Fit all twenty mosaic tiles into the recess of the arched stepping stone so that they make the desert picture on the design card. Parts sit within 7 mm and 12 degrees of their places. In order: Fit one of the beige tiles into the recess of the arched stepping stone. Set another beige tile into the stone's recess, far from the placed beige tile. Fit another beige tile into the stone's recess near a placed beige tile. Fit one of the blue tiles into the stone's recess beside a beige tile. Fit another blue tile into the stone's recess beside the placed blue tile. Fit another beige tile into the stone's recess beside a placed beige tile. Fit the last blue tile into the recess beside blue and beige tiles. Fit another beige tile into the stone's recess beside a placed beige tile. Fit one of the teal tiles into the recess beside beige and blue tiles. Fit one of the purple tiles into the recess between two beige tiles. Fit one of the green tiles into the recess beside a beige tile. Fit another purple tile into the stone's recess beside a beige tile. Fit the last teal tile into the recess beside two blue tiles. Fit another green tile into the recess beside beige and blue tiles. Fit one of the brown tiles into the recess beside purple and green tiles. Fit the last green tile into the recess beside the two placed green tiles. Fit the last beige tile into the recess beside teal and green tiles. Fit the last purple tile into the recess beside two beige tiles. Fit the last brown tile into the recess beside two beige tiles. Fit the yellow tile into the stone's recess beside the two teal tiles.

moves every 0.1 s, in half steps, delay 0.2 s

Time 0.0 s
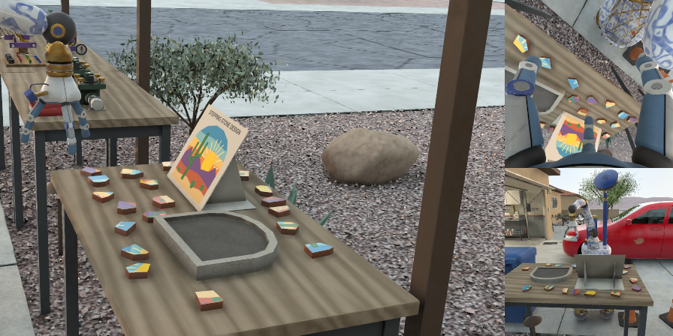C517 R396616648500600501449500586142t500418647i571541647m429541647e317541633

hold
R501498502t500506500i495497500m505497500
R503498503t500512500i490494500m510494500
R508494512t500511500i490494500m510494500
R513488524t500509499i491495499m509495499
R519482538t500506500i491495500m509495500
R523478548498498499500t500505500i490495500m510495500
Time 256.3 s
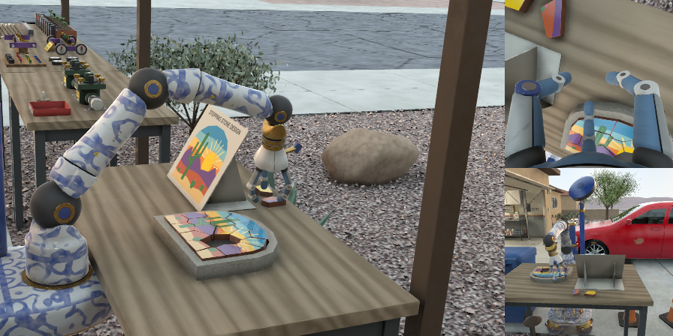C517 R522660704496595530513530406059t500462646i532519647m468519647e449590658

R519518584519506501500
R506520583519504501500
R498518577516502500500
R494516570512500499500
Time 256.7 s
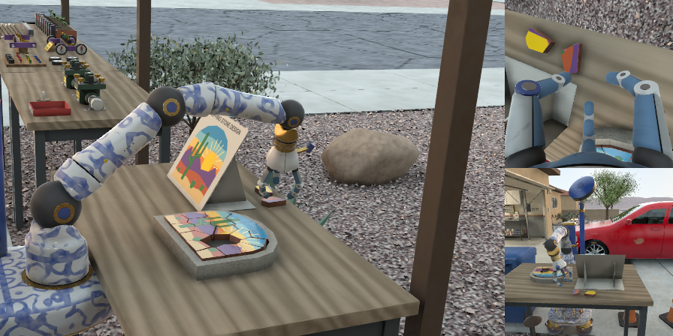C517 R526663720495592540509540409059t500462646i532519647m468519647e456600663

R493514564
R491512558504500499500
R493510550
R493506541
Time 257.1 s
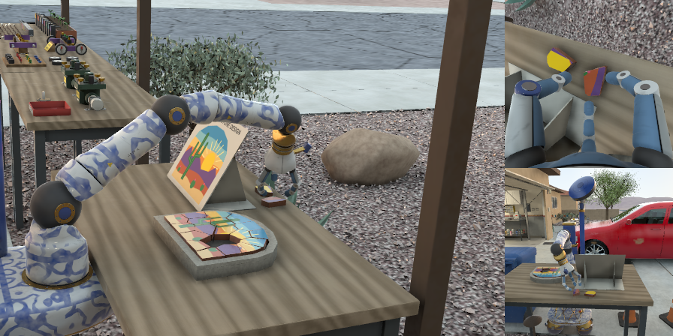C517 R525666734495589546509546412059t500462646i532519647m468519647e457605668

R496504524
R499502511
R499502504
hold
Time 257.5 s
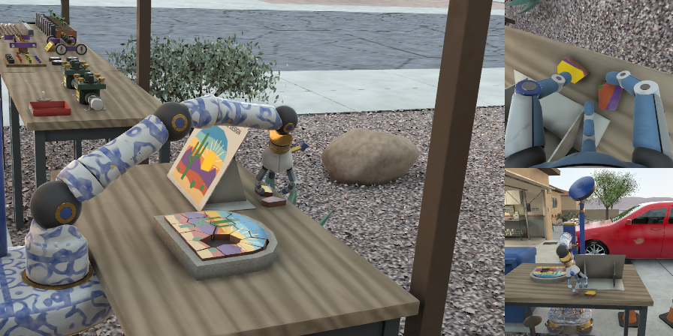C517 R524668741495588546509547412059t500462646i532519647m468519647e457608670

hold
hold
hold
R500506500
R500514500
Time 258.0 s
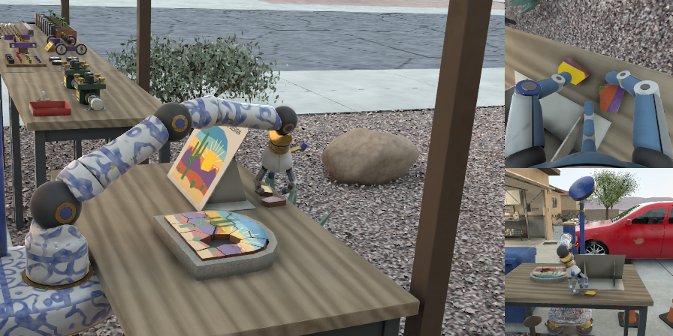C517 R524668742495588547509547412059t500462646i532519647m468519647e457609670

R500520500
R500520500
R500516500
R500512500
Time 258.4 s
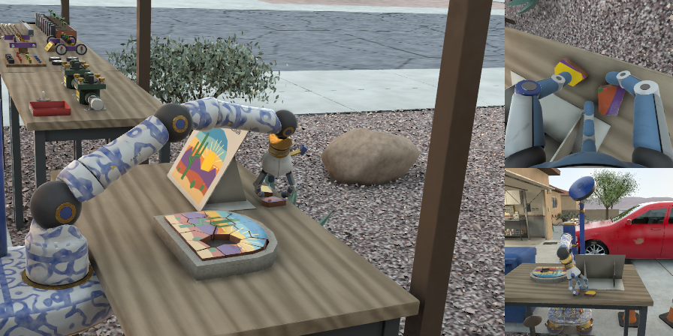C517 R524672742495588547509547412059t500462646i532519647m468519647e457609671

R499506498
R499500496
R502498491
R504498484
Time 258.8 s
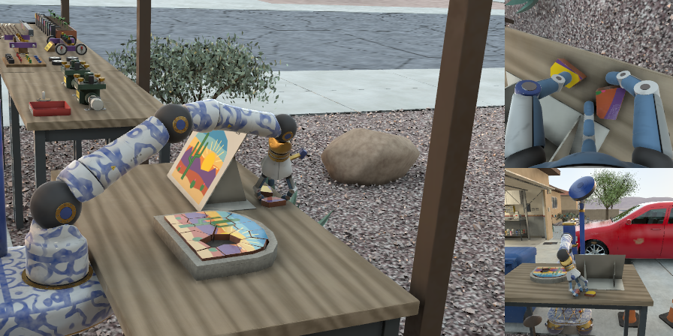C517 R524673742495588547509547412059t500462646i532519647m468519647e457609671

R506500478
R509500471
R513500463
R516500458
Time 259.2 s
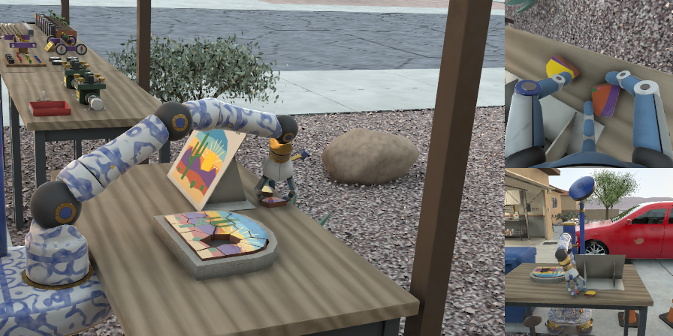C517 R525673738496588547509547412059t500462646i532519647m468519647e458607669

R514498459
R513500457
R509498458
R507498457
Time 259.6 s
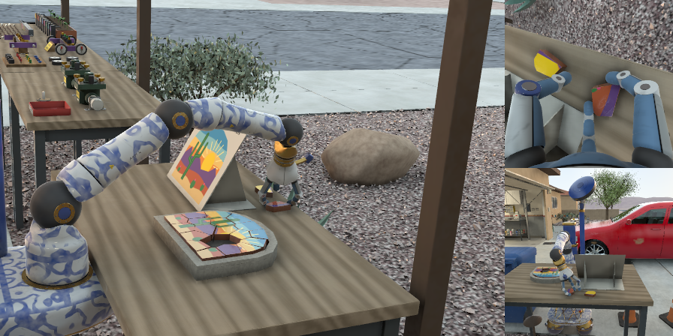C517 R528673729496588547509547412059t500462646i532519647m467519647e459605665

R504500455
R503500456
R501500456
R500500461501500502500
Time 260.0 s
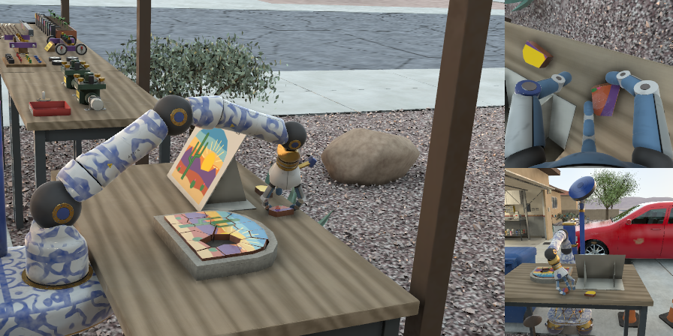C517 R529673720496588547509547412059t500462646i533519647m467519647e458601660

R500500469
R501500479
R499500488
R500498492
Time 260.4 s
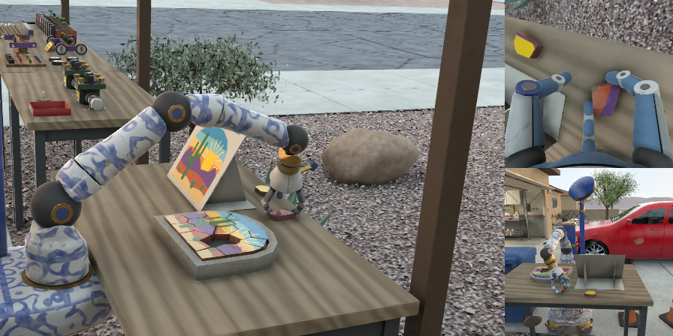C517 R529673713495588547509548412059t500462646i533519647m467519647e458599657

hold
hold
R500500500
hold
hold
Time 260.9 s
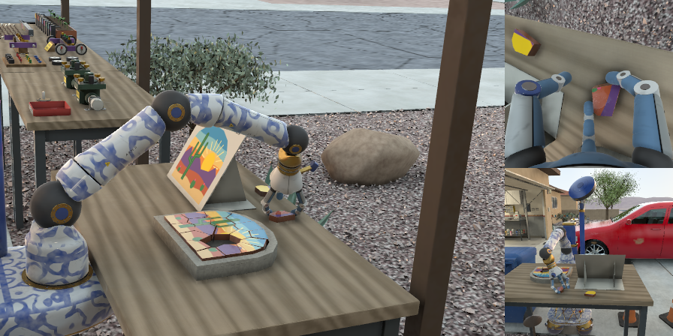C517 R529673712495588547509547412059t500462646i532519647m468519647e458598656

R500496500t500495500i505503500m495503500
R500492500
R501482502
R499474504
R499474504498498499500
R501478502497496497500
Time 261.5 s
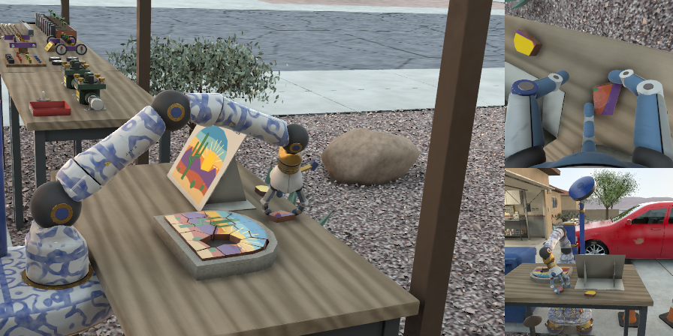C517 R529671712495588547509547412069t500458646i537521646m463521647e457598656

R500484500496490495500
R499488498494486493500
R499490496492482492500
R501490496489476489500
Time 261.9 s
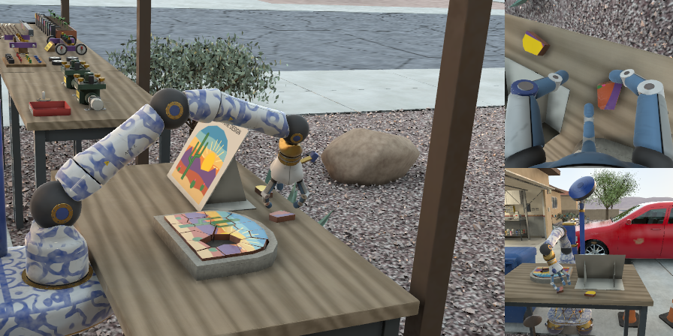C517 R529667713496589545515545412070t500457646i537521646m463522647e457597657

R500492494488472487500
R500492494486470487500
R500494494486468487500
R500494494484468488500
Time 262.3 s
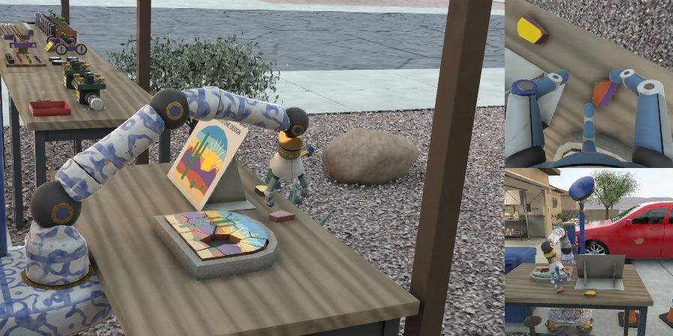C517 R529665711496593537533536413070t500457646i537521646m463522647e457598659

R500496494484468488500
R498496494485466490500
R500498494485466492500
R500498492485468492500
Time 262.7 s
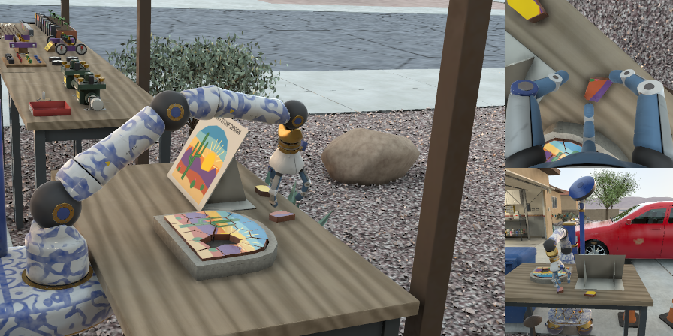C517 R529664710498597526556523420070t500457646i537521646m463522647e457600661

R500500492486468493500
R498500494486466493500
R500502494484466494500
R500500494484468496500
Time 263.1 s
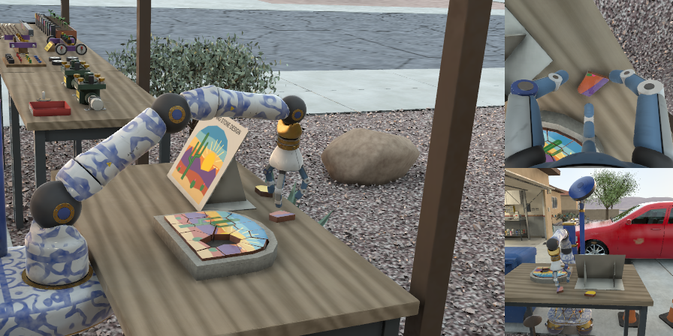C517 R530664708498599514577510437070t500457646i537521646m463522647e457602663

R500500494487472497500
R499500496489476497500
R499500496491480498500
R499500498494486500500
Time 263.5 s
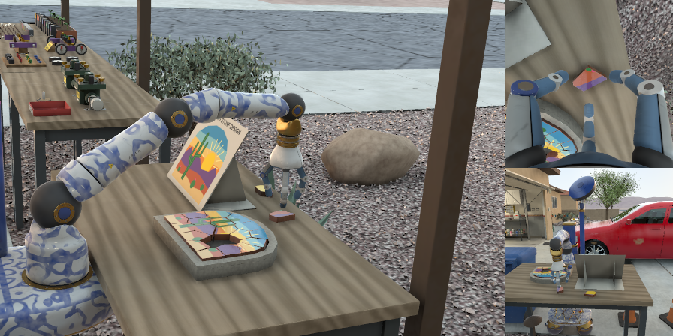C517 R530664706499600505588503452070t500457646i537521646m463522647e458605666

R501500498496492501500
hold
hold
hold
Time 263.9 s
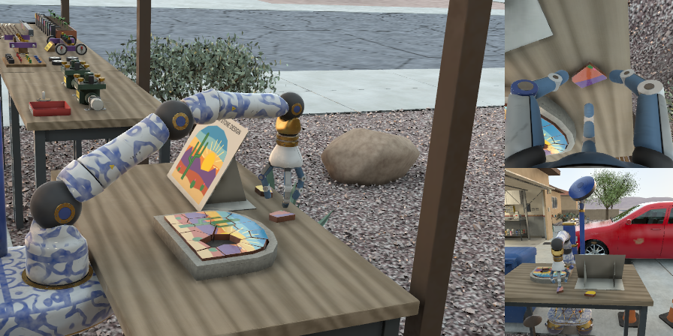C517 R530664706500600500592501460070t500457646i537521646m463522647e459607666

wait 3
R498510501499498498500t500505500i496498500m504497500
R498522501
R500534500500496500500t500505500i496498500m504497500
R502540499t500505500i496497500m505498500
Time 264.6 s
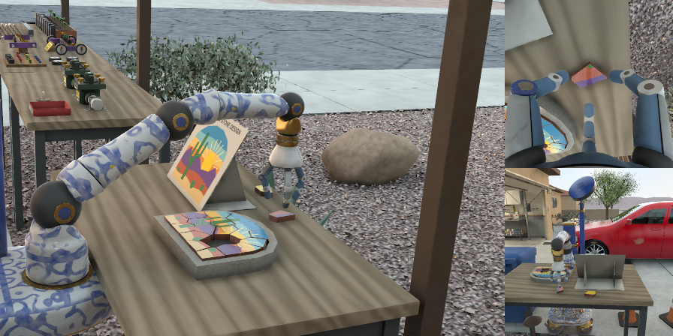C517 R529666706500600500592500461066t500460646i536521647m464520647e458606667

R500538500t500505500i496497500m505498500
R498530501t500505500i496498500m505498500
R500518500t500505500i496498500m505497500
R500510500t500505500i496498500m504497500
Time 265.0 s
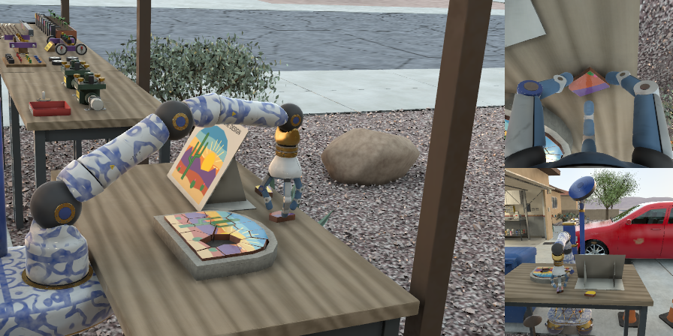C517 R529673706500600500593500462054t500466646i531518647m470518647e458607667

Rt500505500i496498500m504497500
R500500500t500505500i496498500m505497500
Rt500499500i496498500m501500500
Rt500501500i499500500m501499499
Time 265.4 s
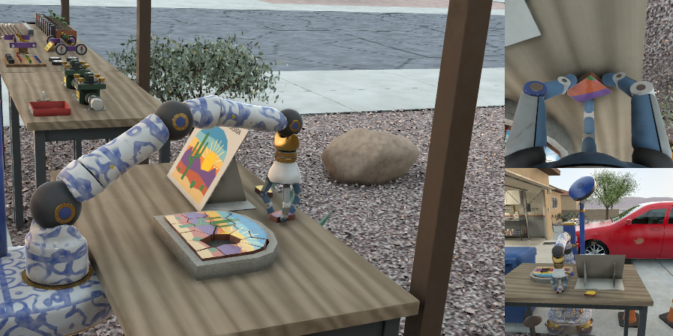C517 R529676706500600500593500462043t500472647i527515647m474515647e458607667

Rt500507497i492495497m509494496
Rt500515495i484491493m518489492
Rt500519492i479488489m523486488
Ri480489490m522486489
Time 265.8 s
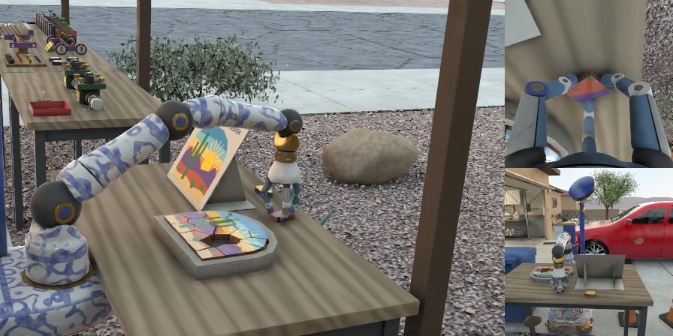C517 R530676706500600500593500462040t500473646i524514646m475514646e458607667

Rt500517493i481489491
R500496500
R500490500
R500478500
